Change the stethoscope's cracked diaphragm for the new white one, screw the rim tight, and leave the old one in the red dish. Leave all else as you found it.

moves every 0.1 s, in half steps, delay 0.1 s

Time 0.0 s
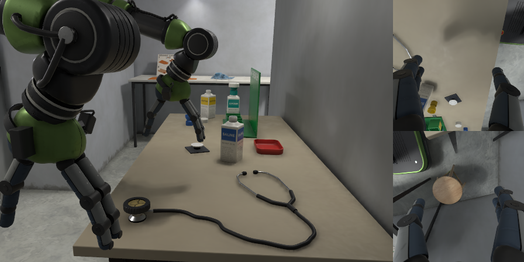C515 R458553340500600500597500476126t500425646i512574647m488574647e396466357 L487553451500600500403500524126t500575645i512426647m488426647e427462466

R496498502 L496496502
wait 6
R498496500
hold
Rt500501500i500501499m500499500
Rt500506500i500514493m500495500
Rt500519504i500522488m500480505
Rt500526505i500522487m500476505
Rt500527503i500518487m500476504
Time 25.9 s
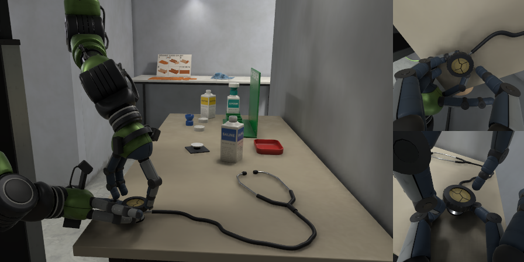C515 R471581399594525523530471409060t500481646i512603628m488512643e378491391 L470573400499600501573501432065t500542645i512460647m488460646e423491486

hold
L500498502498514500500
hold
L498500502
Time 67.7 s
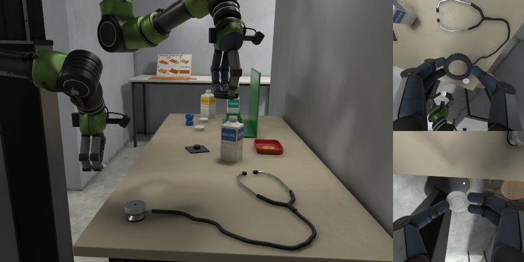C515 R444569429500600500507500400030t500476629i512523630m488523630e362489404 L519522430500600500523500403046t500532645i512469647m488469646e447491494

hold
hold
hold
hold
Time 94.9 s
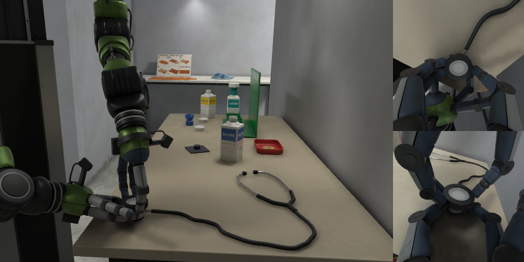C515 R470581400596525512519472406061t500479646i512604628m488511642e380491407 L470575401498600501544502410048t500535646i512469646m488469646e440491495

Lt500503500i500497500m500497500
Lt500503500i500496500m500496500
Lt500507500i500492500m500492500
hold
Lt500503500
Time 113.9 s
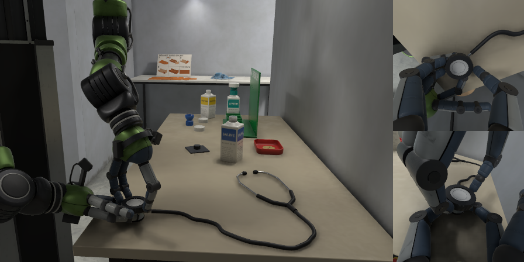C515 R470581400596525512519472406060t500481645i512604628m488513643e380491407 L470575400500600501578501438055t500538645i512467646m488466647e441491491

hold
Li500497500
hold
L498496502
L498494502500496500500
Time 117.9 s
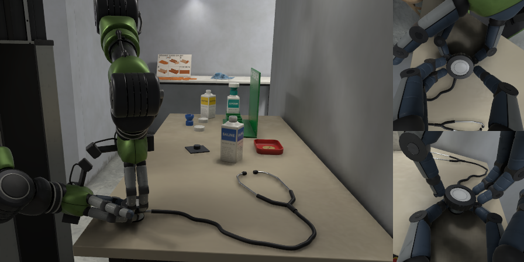C515 R470581400596525512519472406060t500481645i512604628m488513643e380491407 L471574399501600500472500596050t500538645i512469647m488472647e452479456

L495504506500596500500t500499500i500505500
L495504506500624500500t500499500i500505500
L495502506500642500500t500497500i500501500m500503500
L495500506502650498500t500491499i500504499m500507499
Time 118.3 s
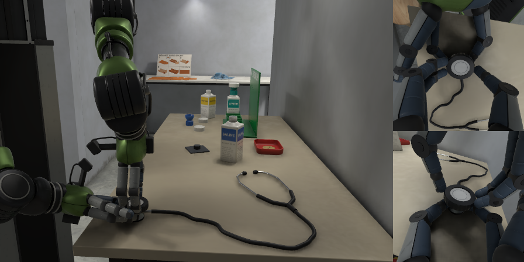C515 R470581400596525512519472406060t500481645i512604628m488513643e380491407 L470575399500600499521501598049t500538645i512473647m488472646e448482460

L497500506502654498500t500486498i500508498m500510498
L497500506500654496500t500486497i500509497m500510498
L499500508500654498500t500485497i500510497
L499500508500654498500
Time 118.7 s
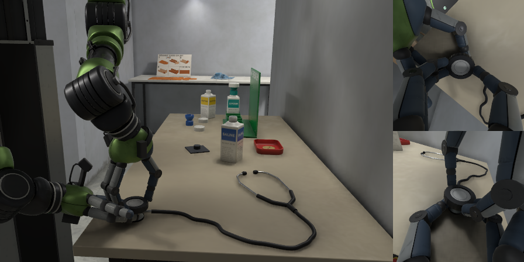C515 R470581400596525512519472406060t500481645i512604628m488513643e380491407 L470575400499600499585501552046t500536645i512473646m488474646e443487472

L499498506498656498500t500487498i500510498m500510498
L502498504498652496500
L502498504496634496500
L502498502496610496500
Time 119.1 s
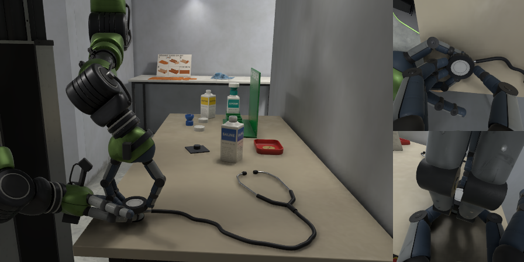C515 R470581400596525512519472406060t500481645i512604628m488513643e380491407 L470575400498600501596502473046t500536645i512473646m488474646e441490486

L502498502496572498500
hold
Rt500499501
hold
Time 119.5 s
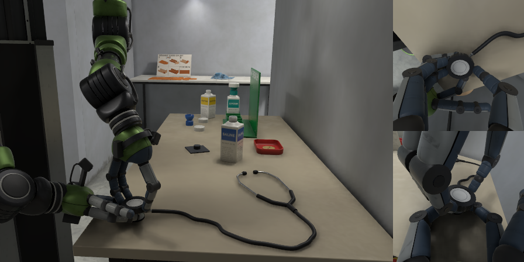C515 R470581400596525512519472406060t500481645i512604628m488513643e380491407 L470575401499600500579501439046t500536645i512473646m488473646e441491491

Rt500500501
Rt500504500
Rt500508498 Lt500491498i500508498m500509498
Rt500511497 Lt500497500i500503500m500503500
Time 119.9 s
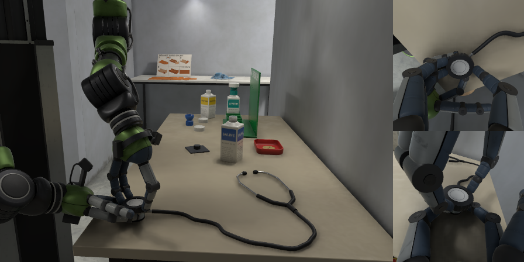C515 R470580400596525512519472406063t500477647i512604628m488510643e380491407 L470575401499600500578501437046t500536645i512472646m488473646e440491492

Lt500501500i500499500m500499500
Lt500502500i500498500m500498500
Lt500503500i500497500m500497500
L498498500t500504500i500497500m500496500
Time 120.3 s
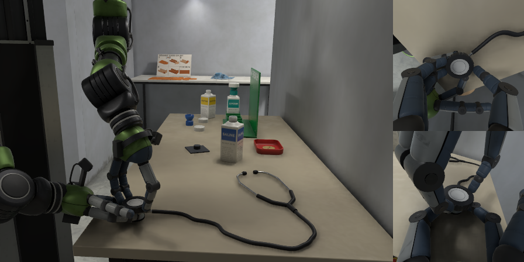C515 R470580400596525512519472406062t500478647i512604628m488510643e380491407 L470575401499600500578500437050t500537645i512469647m488471647e440491492

Lt500506500i500490500m500489500
Lt500503500i500489500
Lt500501500i500492500m500493500
Lt500499500i500498500
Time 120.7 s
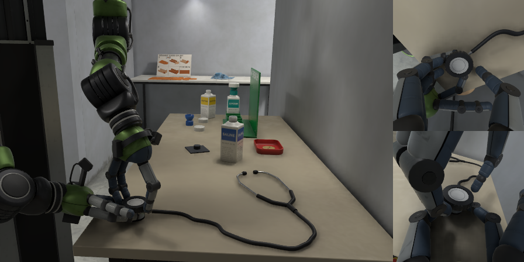C515 R470580400596525512519472406062t500478647i512604628m488510643e380491407 L470575400499600500578500438064t500542645i512460647m488462647e440491492

hold
L500498502
L500496502500496500500
L500492502500490500500
L500490502500480500500
L498492500500460500500
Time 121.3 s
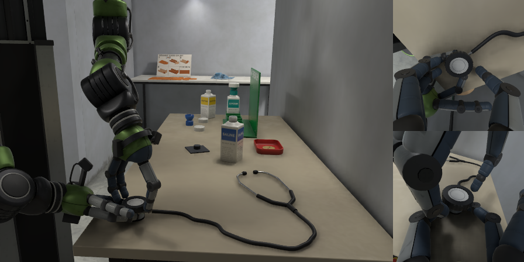C515 R470580400596525512519472406062t500478647i512604628m488510643e380491407 L470574400499600500580500440064t500541645i512459647m488460647e440491492

L498496500500442500500
L498500500500428500500
L498502500500426498500
L500502500500438498500
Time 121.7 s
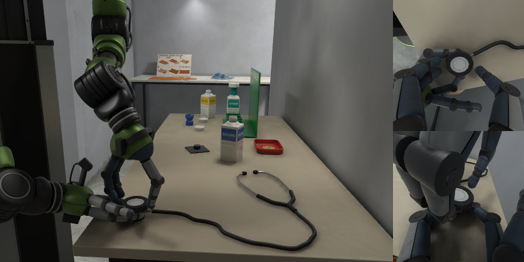C515 R470580400596525512519472406062t500478647i512604628m488510643e380491407 L470574400499600499594501466064t500541645i512459647m488460647e441490487

L500502502500456498500
hold
hold
hold
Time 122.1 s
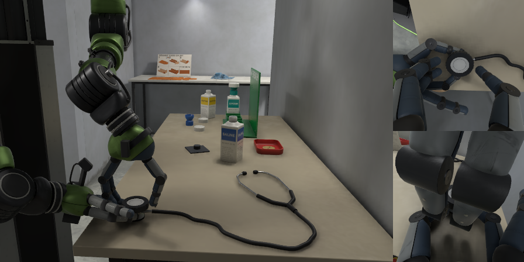C515 R470580400596525512519472406062t500478647i512604628m488510643e380491407 L470574400500600499599500489064t500541645i512459647m488460647e441490483

hold
hold
L500502502t500495500i500505500m500505500
L500504504
L501506506t500495500i500505500m500505500
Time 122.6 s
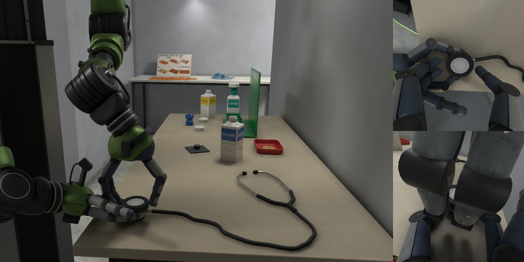C515 R470580400596525512519472406062t500478647i512604628m488510643e380491407 L470575400500600499599500490058t500538645i512462647m488463647e441490483

L501506506t500495500i500505500m500505500
L501504508t500499500i500505500m500505500
L499504506502500500500t500501500i500505500m500505500
L499502506502504500500t500501500i500506500m500505500
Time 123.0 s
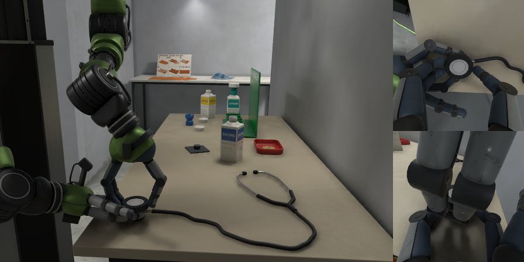C515 R470580400596525512519472406062t500478647i512604628m488510643e380491407 L470575401500600500599500490051t500536645i512468647m488469647e441490483

L498500502500510500500i500506500m500505500
L500500502500532500500i500506500m500500499
L500500502500554500500t500495499i500504499m500504499
L500500504500586500500t500485497i500510497m500510497
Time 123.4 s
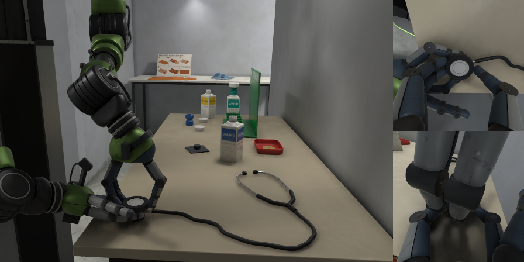C515 R470580400596525512519472406062t500478647i512604628m488510643e380491407 L470576401500600500597500477049t500537645i512470647m488470646e441490485

L500500504498606500500t500476494i500517495m500517496
L502500504498608498500t500476493i500519494m500517495
L502498504496598498500t500476493i500520494m500518495
L502498504498580498500
